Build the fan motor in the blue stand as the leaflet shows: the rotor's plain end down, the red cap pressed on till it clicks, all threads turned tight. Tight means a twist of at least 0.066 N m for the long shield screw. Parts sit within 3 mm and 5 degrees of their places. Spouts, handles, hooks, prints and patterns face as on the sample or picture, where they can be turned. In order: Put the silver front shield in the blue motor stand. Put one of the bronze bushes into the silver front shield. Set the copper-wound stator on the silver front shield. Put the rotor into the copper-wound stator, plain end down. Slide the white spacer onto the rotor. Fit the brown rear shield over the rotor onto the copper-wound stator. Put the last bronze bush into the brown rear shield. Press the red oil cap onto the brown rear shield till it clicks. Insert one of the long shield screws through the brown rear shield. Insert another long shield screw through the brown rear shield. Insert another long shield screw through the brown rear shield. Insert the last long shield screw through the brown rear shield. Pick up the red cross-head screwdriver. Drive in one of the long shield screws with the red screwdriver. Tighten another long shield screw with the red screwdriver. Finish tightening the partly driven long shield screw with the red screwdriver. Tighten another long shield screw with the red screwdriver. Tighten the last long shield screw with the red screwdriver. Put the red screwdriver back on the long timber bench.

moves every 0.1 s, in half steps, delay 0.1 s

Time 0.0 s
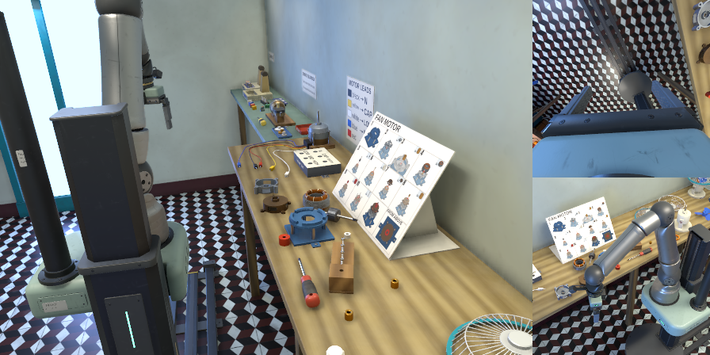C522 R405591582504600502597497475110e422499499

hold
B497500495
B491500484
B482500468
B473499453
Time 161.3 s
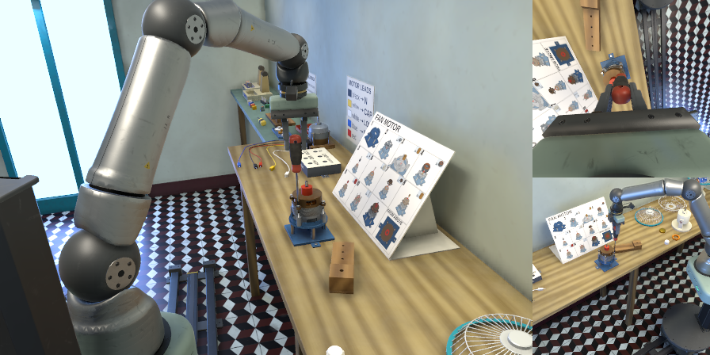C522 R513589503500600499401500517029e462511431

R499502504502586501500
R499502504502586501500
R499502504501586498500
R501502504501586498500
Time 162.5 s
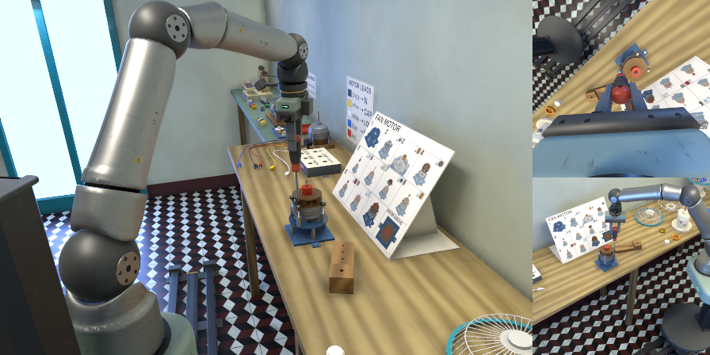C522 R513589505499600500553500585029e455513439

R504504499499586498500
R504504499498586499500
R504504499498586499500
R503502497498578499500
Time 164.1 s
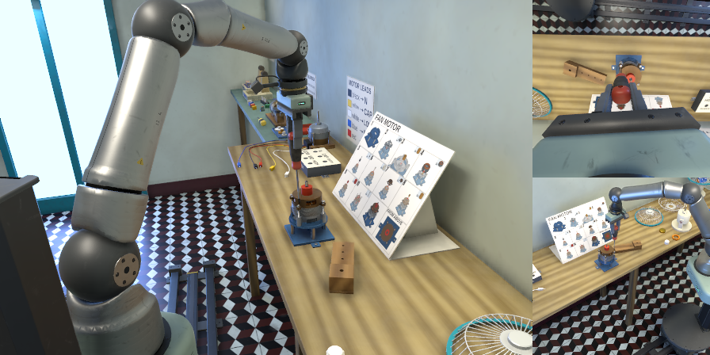C522 R513587505500600500452500588029e458511435

R501498498500390500500
R501498498500390500500
R501498498500390500500
R503498497500390500500
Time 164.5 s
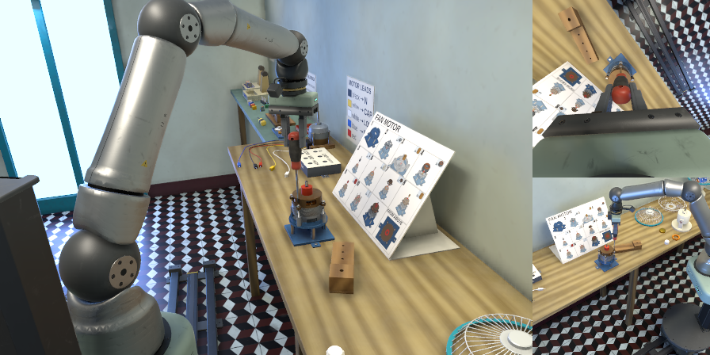C522 R513587504500600500403500523029e462511432

R502498499500390500500e523500483
R502498499500392500500
R502498499500392500500
R502500501500390500500
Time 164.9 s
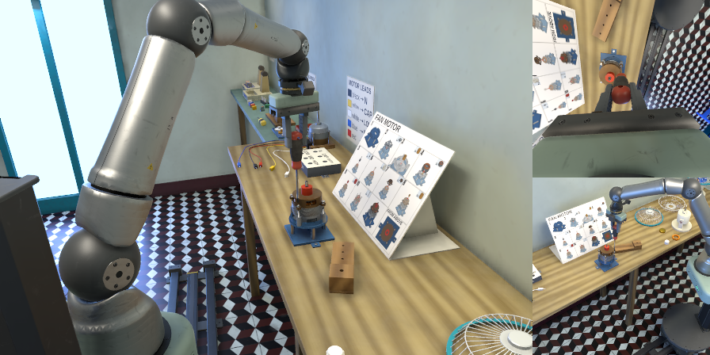C522 R513587504500600500418500443029e466511429

R502500501500390500500
R502498501502390501500
R502498501502390501500
R502498501500398500500
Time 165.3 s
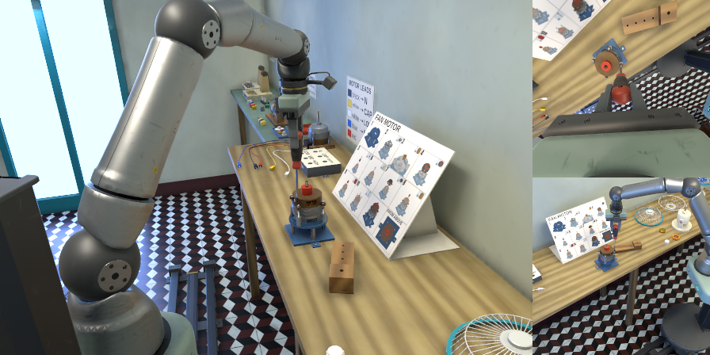C522 R514587504500600501487501401029e470512426

R502500501500438500500
R500500500500478500500
hold
hold
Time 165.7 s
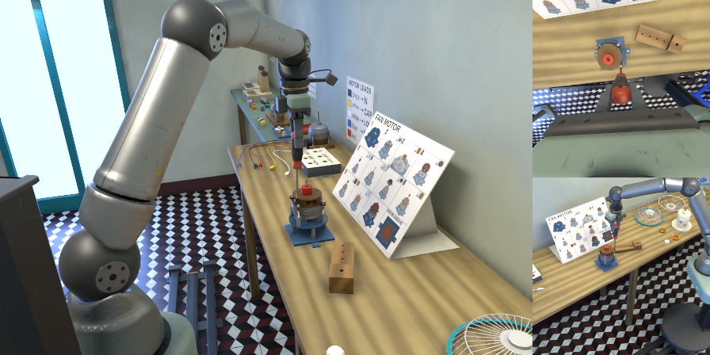C522 R514587504500600500516500401029e472512426

R504504501
R506508502
R504512501500502500500
R500514500500510500500
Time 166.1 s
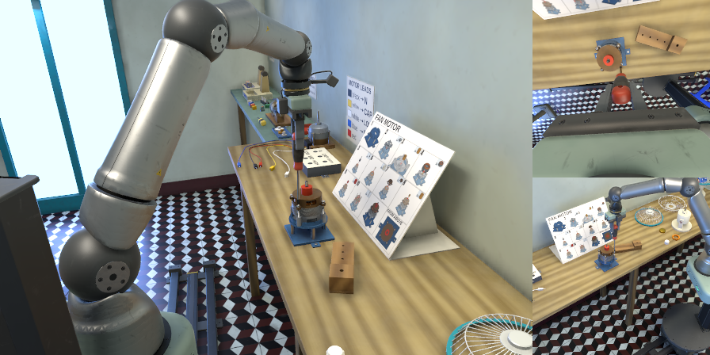C522 R515588504500600500515500401029e472513426

R499510498500542500500
R499504498500576500500
R499504498500590500500
R496504499500594500500
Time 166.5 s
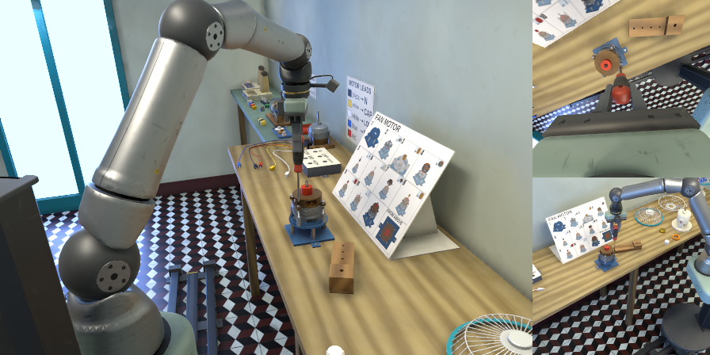C522 R515589504500600500468500405029e470512427

R496506499500596500500
R496506499500596500500
R496506501500594500500
R496506501500594500500
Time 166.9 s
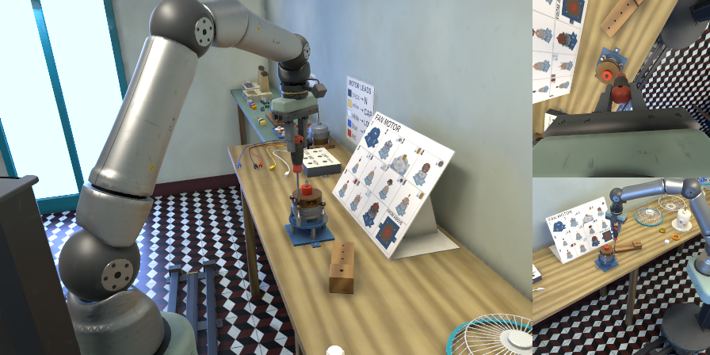C522 R514589503500600500414500450029e466511429

R497506503500594500500
R497506503500596500500
R497506503502596501500
R497506503502594499500
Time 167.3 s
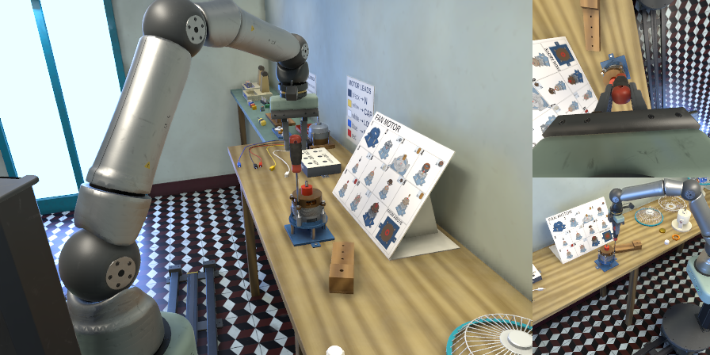C522 R513589503500600500402500519029e462511432

R498506506501594498500
R500506506500596500500
R503506505502596499500
R503506505502594499500
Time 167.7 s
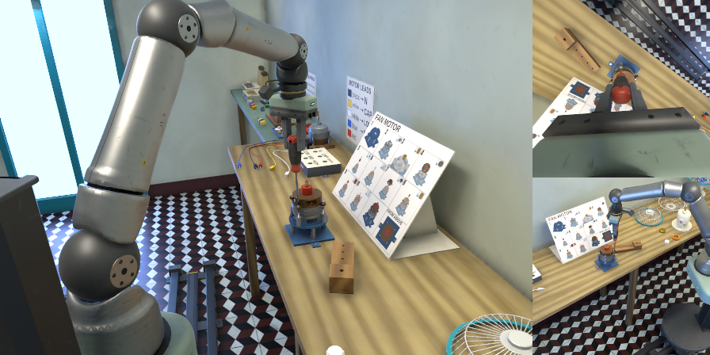C522 R513589504499600499438500578029e460511434

R503506505501594498500
R503506505501594498500
R503506503501596498500
R505506503501596498500
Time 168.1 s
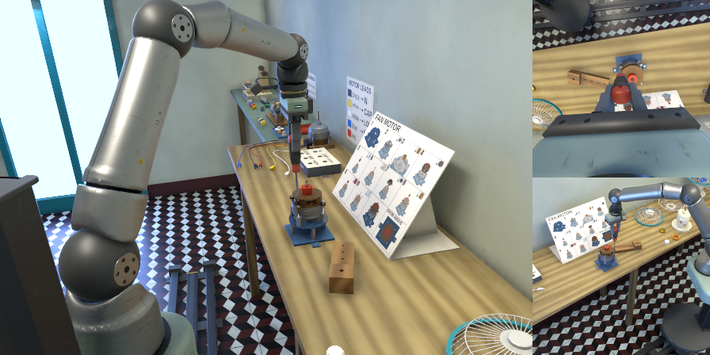C522 R513589505499600500504500600029e457512437

R505506503501594498500
R504506501499594498500
R504506501499596498500
R504506499499588498500
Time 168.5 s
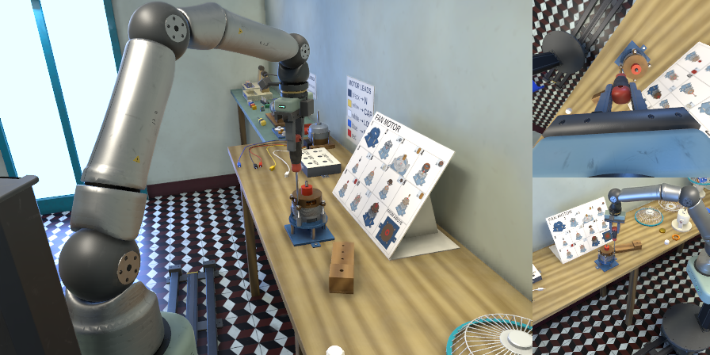C522 R513589505499600500569501573029e454513440

R504506499499556498500
R502506499
hold
hold
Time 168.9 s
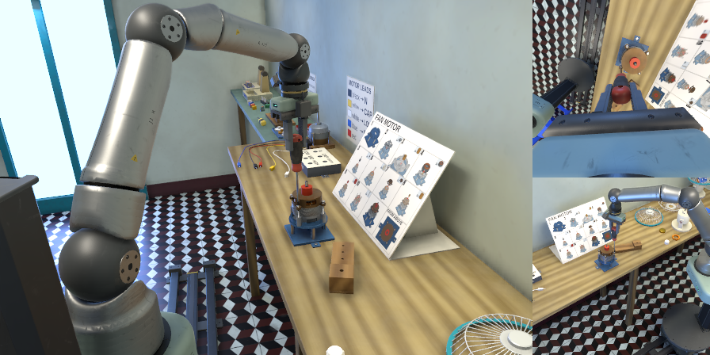C522 R513589505499600500584501554029e453513441

R502498499499484498500
R502488499499470498500
R506472502501476498500
R506460510501488498500
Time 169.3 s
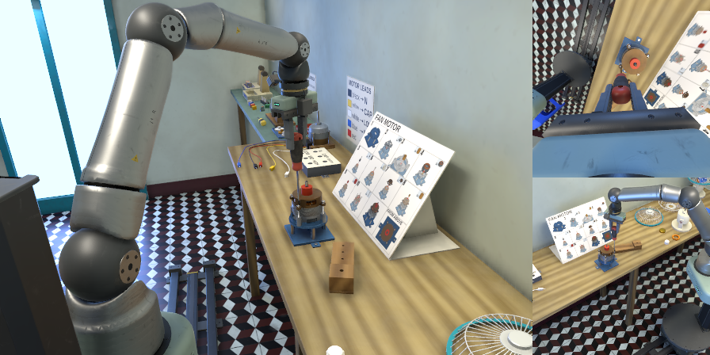C522 R514586505500600500575500566029e454513440

R508444517500490500500
R515432523500488500500
R521442530500484500500
R525466540500480500500
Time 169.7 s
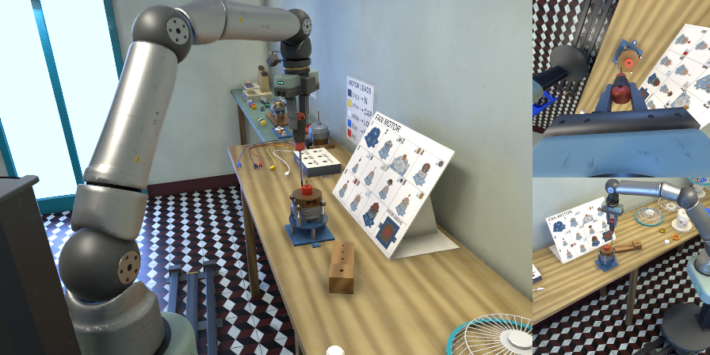C522 R517573510500600500569500573029e457516443

R533502548500476500500
R536528551500472500500
R531542548500474500500
R525540538500480500500
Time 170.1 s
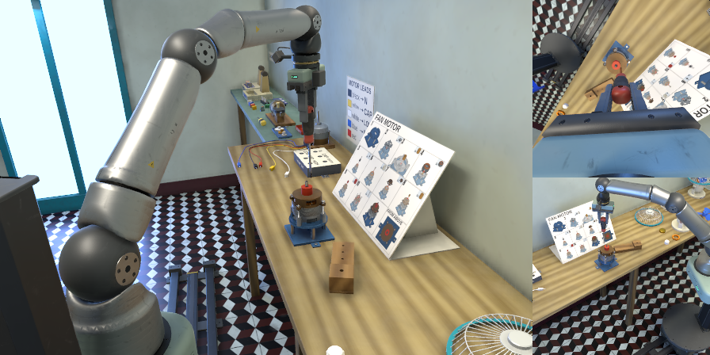C522 R524578521500600499553500585029e466528452

R518532526500486500500
R510524515502484501500
R504512507502450501500
R500502500500412500500
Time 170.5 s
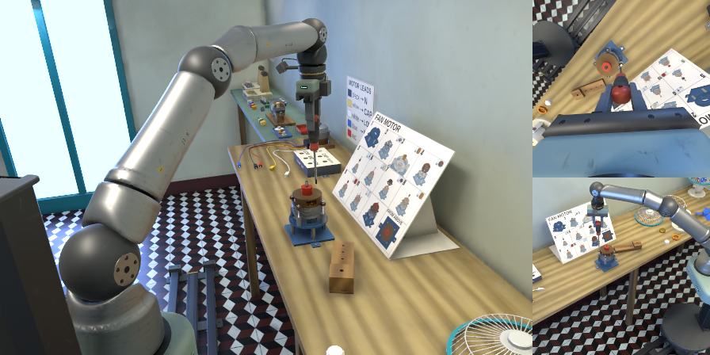C522 R527583525500600500533500594029e470533455

R499500498500394500500
R497500497500392500500
R499500498500392500500
R501500498500390500500
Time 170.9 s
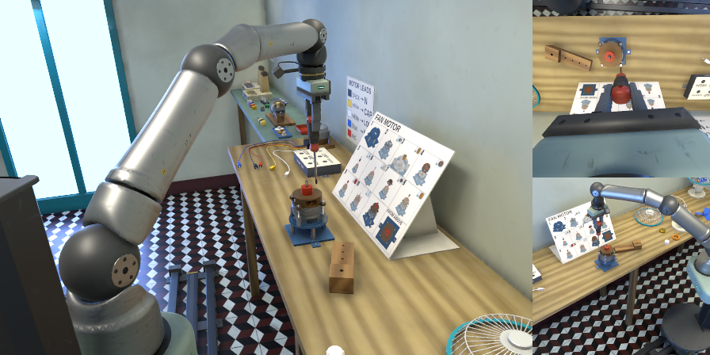C522 R526583525500600500454500589029e472532453

R501500498500390500500
R501502498500392500500
R501502498500392500500
R501500496500390500500
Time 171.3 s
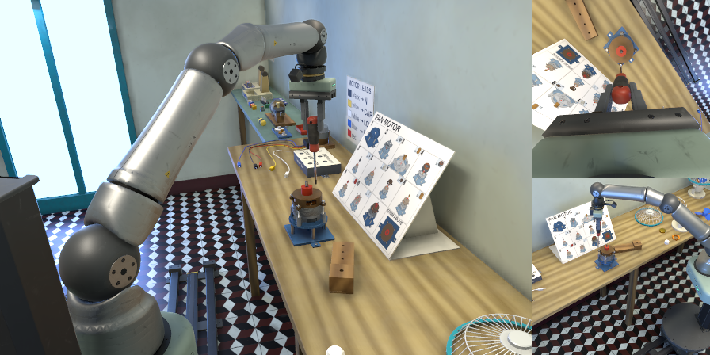C522 R526583524500600500403500526029e474531451

R501500498500390500500
R502500499500392500500
R502500499500392500500
R502500499500390500500
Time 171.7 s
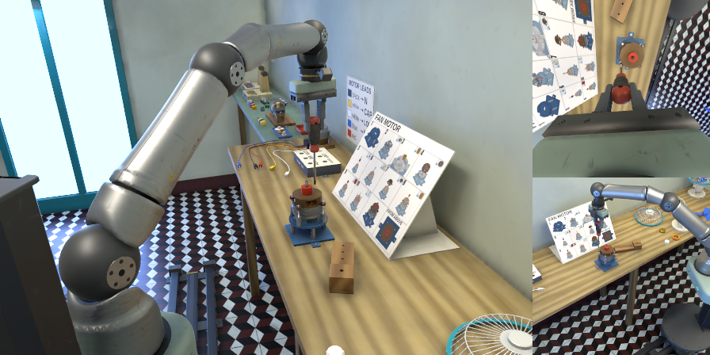C522 R527583524500600500416500446029e477531449

R502502501500390500500
R502502501500390500500
R502500501502390501500
R501500502502392501500
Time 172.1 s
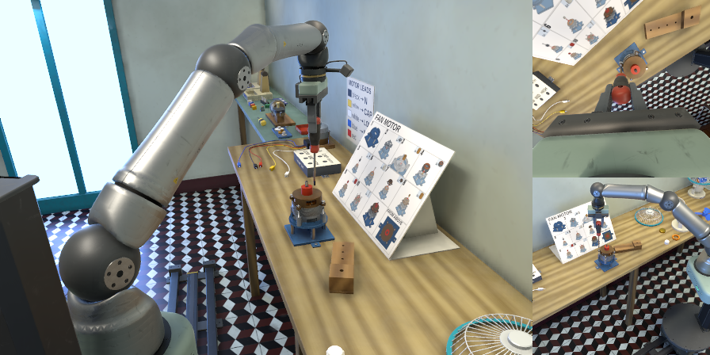C522 R527584524500600500484500401029e480532447

R503502503500392500500
R501502502500398500500
R500504500500436500500
R500508500500478500500
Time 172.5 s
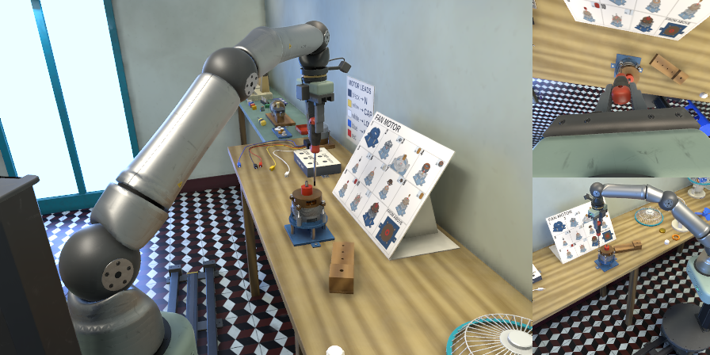C522 R528584524500600500550500413029e482533446

R500508500
R500506500
R500502500500500500500
R500500500
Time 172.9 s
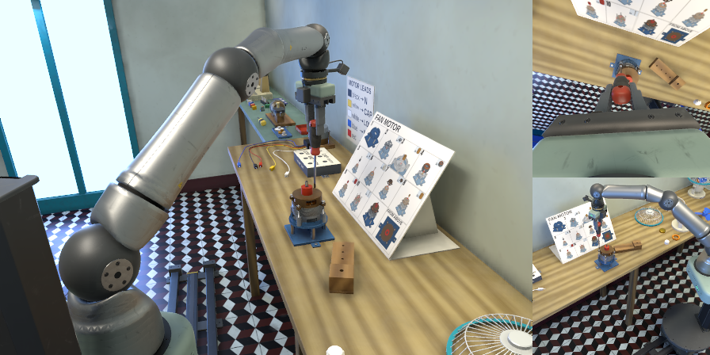C522 R528586524500600500551500414029e482533446

hold
hold
R500500500500522500500
R501502498500544500500
R501504498500550500500
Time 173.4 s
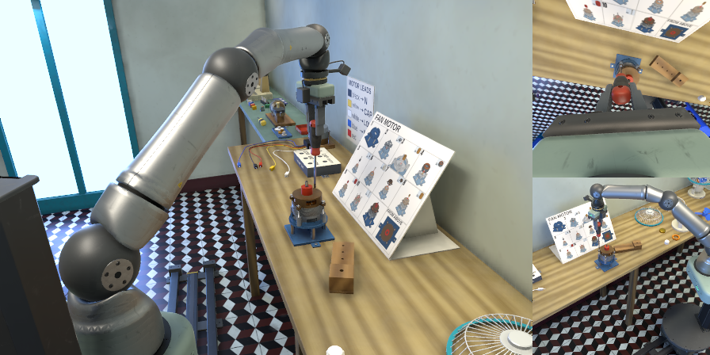C522 R528586524500600500537500407029e482533446

R501502498500550500500
R500502500500550500500
R500502500500550500500
R501502498500550500500
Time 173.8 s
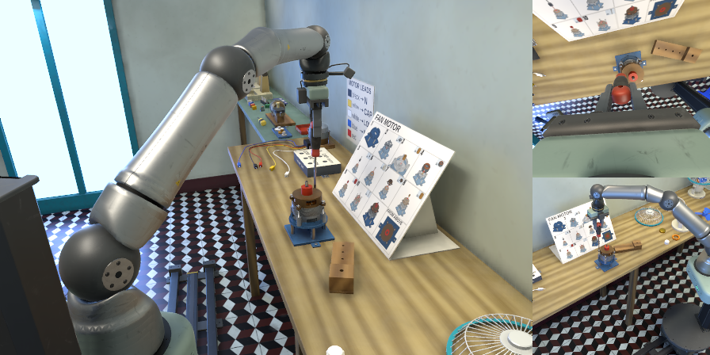C522 R528587524500600500499500400029e481532447

R501502498500548500500
R500506500500532500500
R500512500
R501508498500502500500
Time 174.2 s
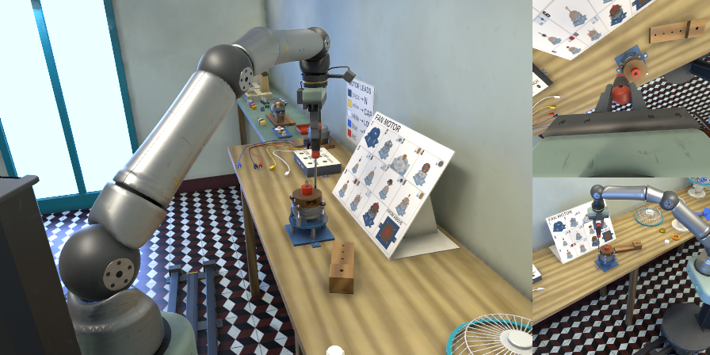C522 R528588524500600500475500403029e480532447

hold
hold
R498502501500544500500
R496502499500588500500
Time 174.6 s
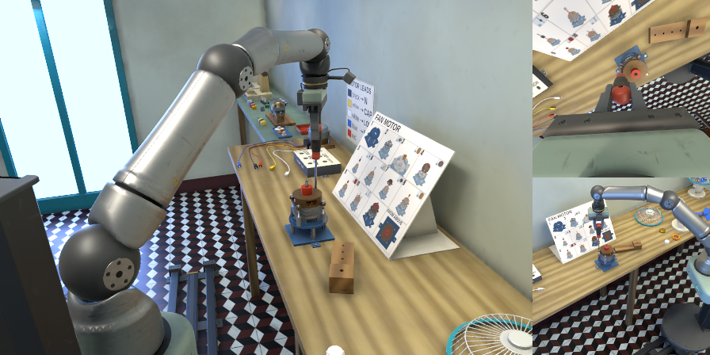C522 R528588523500600500462500408029e479531447

R496502499500602500500
R496502501499602502500
R496502501500602500500
R495502503500604500500
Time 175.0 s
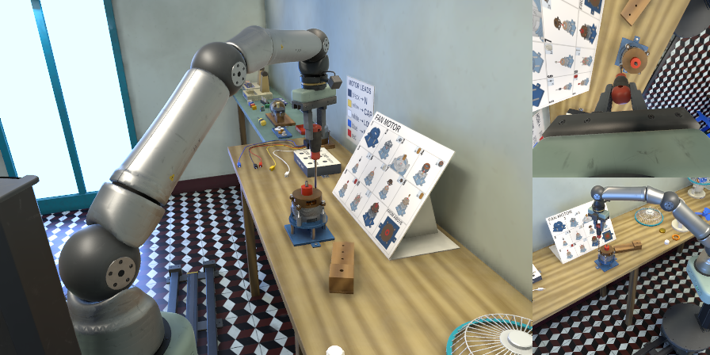C522 R527589523500600500408500461029e476530449

R497502503502604501500
R499502504502602501500
R499502504502602501500
R499502504500604500500
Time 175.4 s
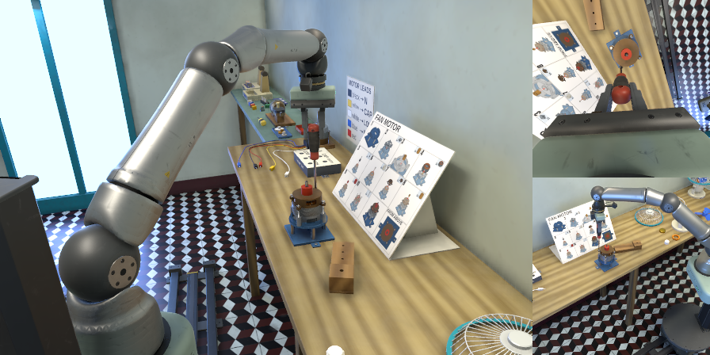C522 R526589523500600500407500538029e473531451

R498502506501604498500
R501502504501602498500
R503502505501602498500
R503502503501604498500
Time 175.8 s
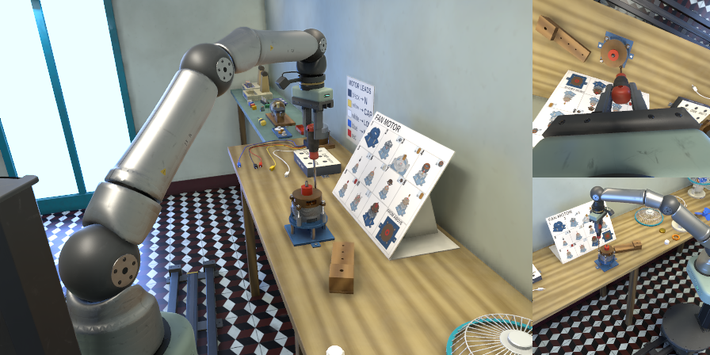C522 R526589524499600499461500592029e471532454

R503502503501604498500
R504502501501604498500
R504502501501602498500
R504504501499602498500
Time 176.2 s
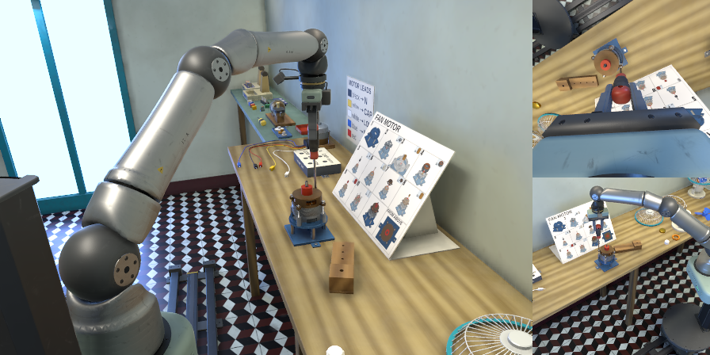C522 R526589525499600500538500593029e469533456

R504504499499604498500
R504504499498604499500
R505504497498604499500
R502504499496602499500
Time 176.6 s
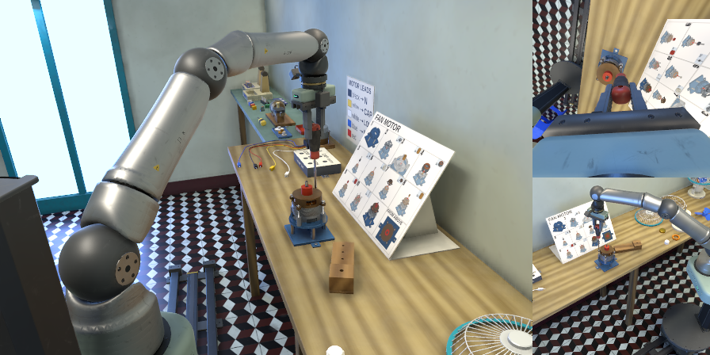C522 R527589525499600501592500539029e467534458

R501504496496602499500
R501502496498594499500
R501498496498544499500
R499492498498484501500
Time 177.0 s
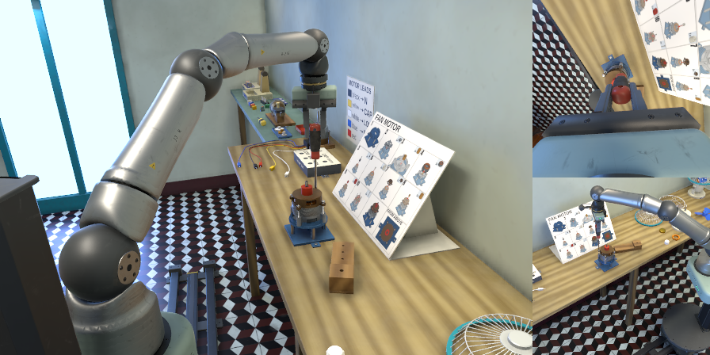C522 R528589525500600501598500480029e465534459

R499490498498436501500
R500494500498404499500
R499498502500392500500
R498498501500392500500
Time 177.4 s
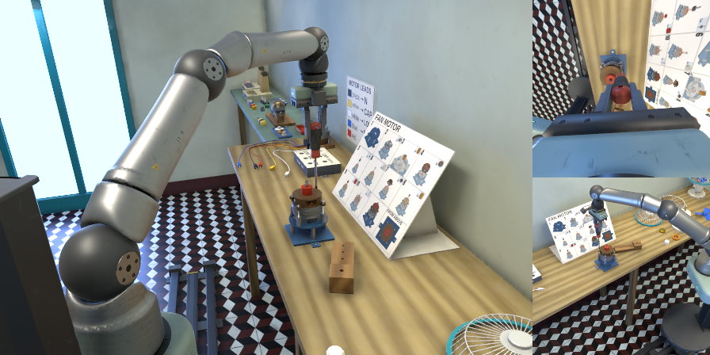C522 R527588525500600500591500543029e467534458

R498498499500392500500
R498498501500390500500
R498498499500390500500
R498498499500392500500
